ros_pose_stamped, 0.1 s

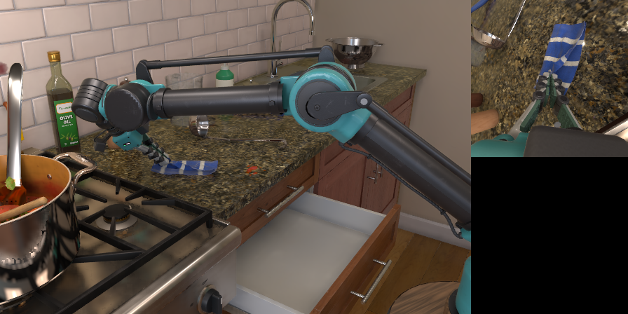R 910 362 945, 19 -65 -74, -78 36 -52, 2. Camera -126 761 1414, 79 -47 -39, -51 -86 0
pose: {position: {x: 0.9100, y: 0.3623, z: 0.9448}, orientation: {x: 0.440, y: -0.822, z: 0.354, w: 0.075}}
gripper: {position: 0.0016}

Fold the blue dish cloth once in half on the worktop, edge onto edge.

pose: {position: {x: 0.9081, y: 0.3740, z: 0.9408}, orientation: {x: 0.440, y: -0.820, z: 0.358, w: 0.076}}
gripper: {position: 0.0002}
